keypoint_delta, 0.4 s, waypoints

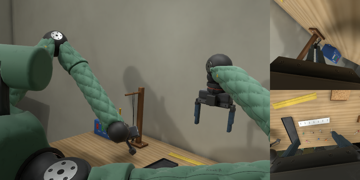R 294 323 987, 0 100 0, 80 0 -60, 110. L 11 502 1288, 27 42 86, -92 38 10, 8. Camera 579, 1 21 98, 100 -5 0

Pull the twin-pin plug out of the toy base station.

R500500499500500501500500501 L500499500508498499493504500
